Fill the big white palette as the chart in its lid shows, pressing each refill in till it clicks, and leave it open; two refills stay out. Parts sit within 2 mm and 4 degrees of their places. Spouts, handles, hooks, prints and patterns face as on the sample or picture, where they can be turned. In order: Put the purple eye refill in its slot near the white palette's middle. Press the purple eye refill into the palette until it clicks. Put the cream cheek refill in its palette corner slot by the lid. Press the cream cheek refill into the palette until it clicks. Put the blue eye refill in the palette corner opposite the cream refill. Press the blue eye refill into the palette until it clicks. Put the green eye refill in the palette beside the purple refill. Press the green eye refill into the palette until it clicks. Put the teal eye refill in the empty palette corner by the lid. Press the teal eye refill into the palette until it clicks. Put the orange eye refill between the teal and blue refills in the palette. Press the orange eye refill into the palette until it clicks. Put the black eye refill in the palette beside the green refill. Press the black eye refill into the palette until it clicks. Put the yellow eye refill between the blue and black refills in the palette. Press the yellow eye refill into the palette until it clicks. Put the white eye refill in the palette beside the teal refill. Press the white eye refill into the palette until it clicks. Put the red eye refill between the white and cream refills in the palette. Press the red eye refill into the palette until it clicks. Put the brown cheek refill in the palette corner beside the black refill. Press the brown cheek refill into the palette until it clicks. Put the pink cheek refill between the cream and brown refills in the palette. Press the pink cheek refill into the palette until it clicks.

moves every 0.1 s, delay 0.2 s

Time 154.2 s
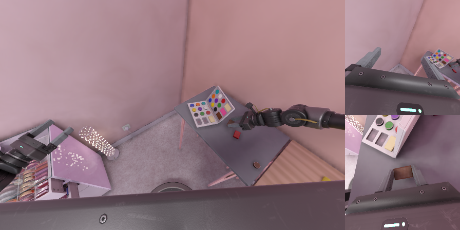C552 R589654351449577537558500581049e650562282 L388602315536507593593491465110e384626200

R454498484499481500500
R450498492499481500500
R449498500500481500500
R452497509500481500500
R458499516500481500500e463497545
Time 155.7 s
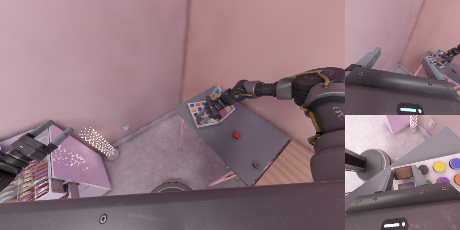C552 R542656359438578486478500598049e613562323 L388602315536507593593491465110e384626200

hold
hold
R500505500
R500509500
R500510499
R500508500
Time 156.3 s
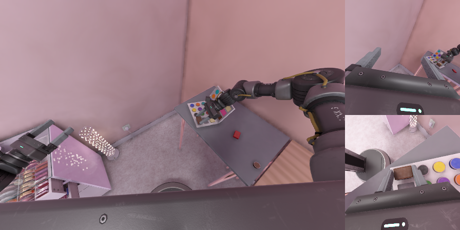C552 R542657359438578487478500598049e612563324 L388602315536507593593491465110e384626200

R500507500
R500506500
R500505499
hold
hold
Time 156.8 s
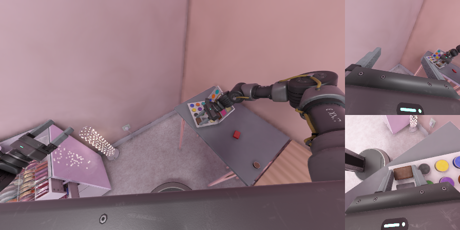C552 R542660360438577486478500598049e611565324 L388602315536507593593491465110e384626200

hold
R500502500500502500500
R501502501500505500500
R501502501500509500500
R503502502499513499500
R504502503500518499500
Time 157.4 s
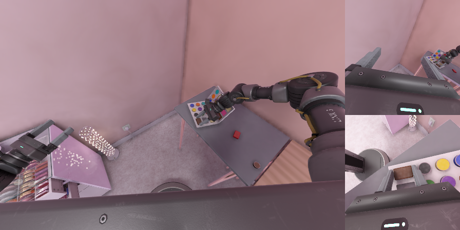C552 R542661359438577488480499598049e612566323 L388602315536507593593491465110e384626200

R506502503500520500500
R507501504500520500500
R508501504500518499500
R508502504499514499500
R508503503500511499500
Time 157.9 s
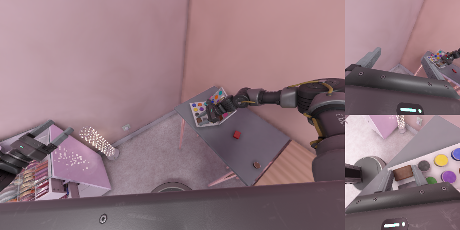C552 R543660360436577503505500600050e620568318 L388602315536507593593491465110e384626200

hold
hold
hold
hold
hold
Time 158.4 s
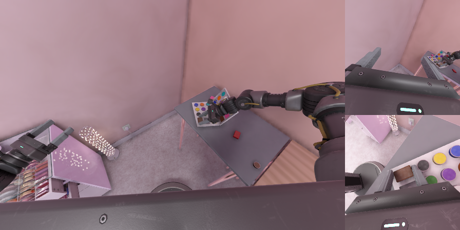C552 R544660361436577508514501599050e622569316 L388602315536507593593491465110e384626200

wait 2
R504505502
hold
R503504502
R501502501500501499500
R500500500500501500500
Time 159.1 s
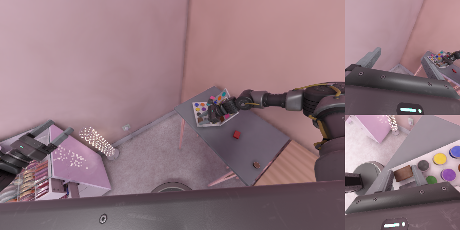C552 R545660361437577508514501599050e622569316 L388602315536507593593491465110e384626200

R499500500501503500500
R499503496500505500500
R499503496499505500500
hold
hold
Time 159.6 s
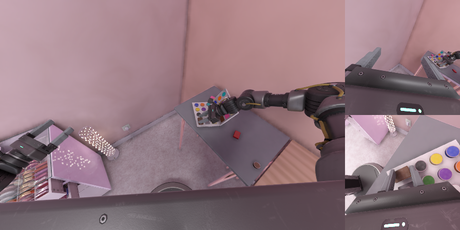C552 R544659362437577512519500598039e623568315 L388602315536507593593491465110e384626200

R500500500500500500500
hold
hold
hold
hold
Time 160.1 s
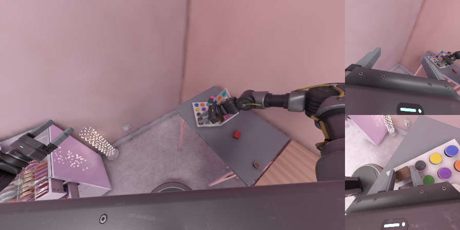C552 R544659362437577513520500598038e623569315 L388602315536507593593491465110e384626200

R499499498498497493500
R499497498497494486517
R499496497497493482500
R501497498498493481500
R501499498498493482500
R502500499498493482500
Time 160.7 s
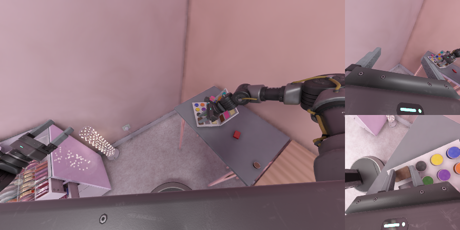C552 R544658361449586507514500599045e617563320 L388602315536507593593491465110e384626200

R503502498499493482500
R503502499500493481500
R503504499500493481500
R502504499500493483500
R502506499500496489500
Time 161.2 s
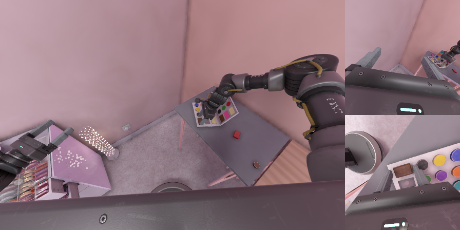C552 R546659360482598500500500600055e597554331 L388602315536507593593491465110e384626200

R501508500
R502508499500500499500
hold
R500501500
R499500500
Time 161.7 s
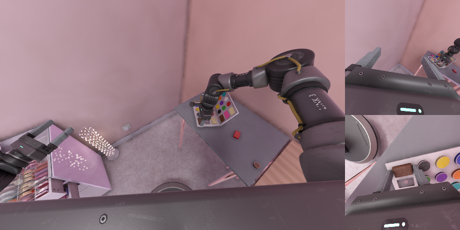C552 R546662360495600499495500600055e590554333 L388602315536507593593491465110e384626200

R499500500500500500483
hold
hold
hold
hold
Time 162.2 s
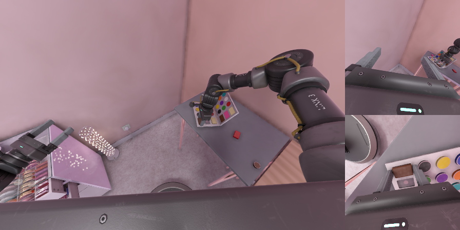C552 R546662360495600500495500600049e590554333 L388602315536507593593491465110e384626200

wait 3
R500500500500501500500
R500500499500502500500
R501500499500505500500
R501500498500508500500
R501500498500510500500
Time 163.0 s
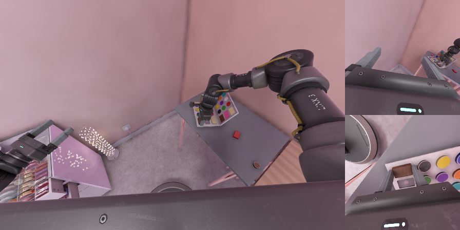C552 R546662360495600500497500600049e590554333 L388602315536507593593491465110e384626200

R502500497499512500500
R502500497499512500500
R502500497499510500500
R502500498500507499500
hold
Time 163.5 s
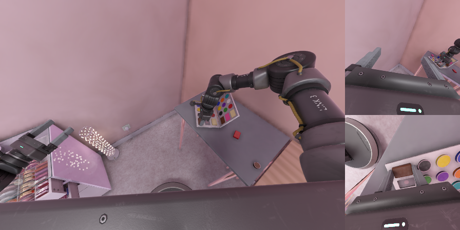C552 R546662359494600501510500599049e592555332 L388602315536507593593491465110e384626200

hold
hold
hold
R502501499499502500510
R502501499499502500504
hold
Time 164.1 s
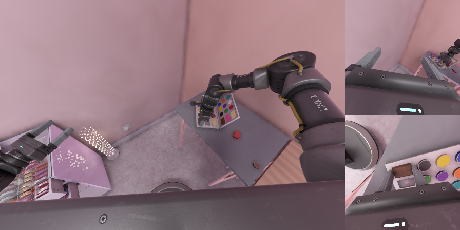C552 R546662359495600501513500599049e592555332 L388602315536507593593491465110e384626200

R500500500
R499499500
R498495500500497500500
R497490500500494500500
R498490500500495500500
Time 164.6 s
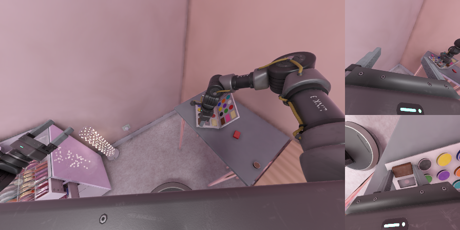C552 R547662359495600500514500599053e592555333 L388602315536507593593491465110e384626200

R499493500500498500483
hold
R500501500
R500503500
R500503500
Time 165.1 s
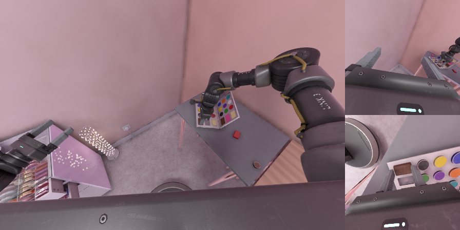C552 R546658359495600500509500600038e592553333 L388602315536507593593491465110e384626200

R500504500
R500507500
R500515500e494507502
R500521500e493512502
R500522500
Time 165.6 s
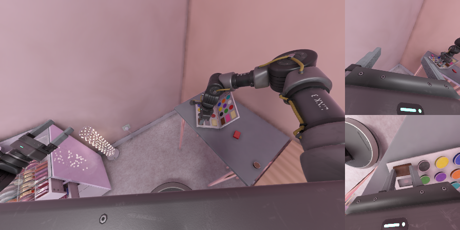C552 R546661359495600500509500600036e591554333 L388602315536507593593491465110e384626200

hold
hold
hold
R500511499
R500502499
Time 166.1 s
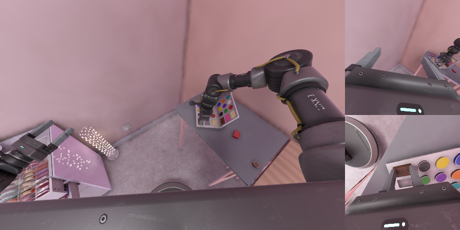C552 R546661361496600501509500600036e590555335 L388602315536507593593491465110e384626201

R500495500500502502500
R501490502500504502507
R502487505501507503500
R503489508501510504500
R506493512501514505500
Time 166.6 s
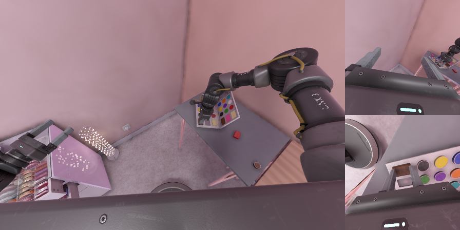C552 R546658360494600500512500599036e593552332 L388601315536507593593491465110e384626200

R507496514501517506500
R506498515502519506500
R505499516503519506500
R504500516503518506500
R505501516503518506500
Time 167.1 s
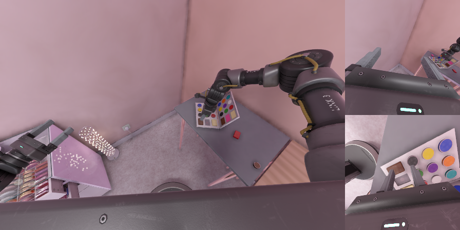C552 R548656365487599505536500593043e599553330 L388602315536507593593491465110e384626200

R506502517504519505500
R507502517504519505500
R506501517504519505500
R506501516504518504500
R507501518505518504500
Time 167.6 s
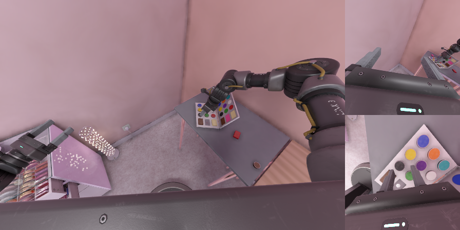C552 R552656375480596518567501574043e606559327 L388602315536507593593491465110e384626200

R508502518506518504500
R509501518506519503500
R509500518505519503500
R509500519505519502500
R510500520506518502500e496504502
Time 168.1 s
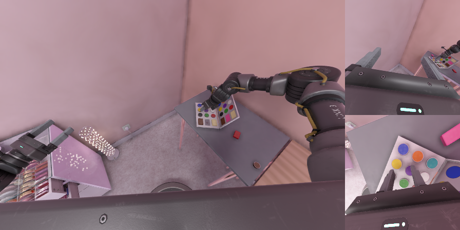C552 R555657384482593533588500548043e608563325 L388602315536507593593491465110e384626200

R510500521506518502500
R511499521506519501500
R511498522506519501500
R512498522506519500500
R513498522506519500500
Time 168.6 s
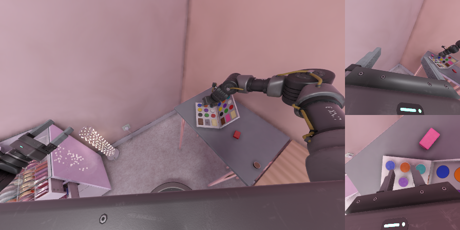C552 R561656395492589546599500516043e606565326 L388601315536507593593491465110e384626200

R513497521506519500500
R514498519506519499500
R515498519506519499500
R514498518505518498500
R515498517505519498500
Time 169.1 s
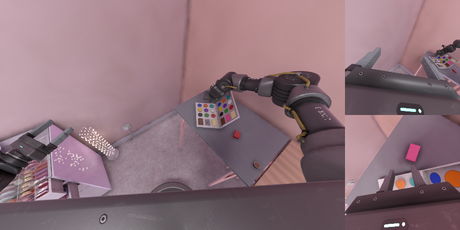C552 R567655405508584554599500485043e601568328 L388601315536507593593491465110e384626200

R515500515505519498500
R515502514505518497500
R513503512505516497500
R510505508504513498500
R508505505503509498500
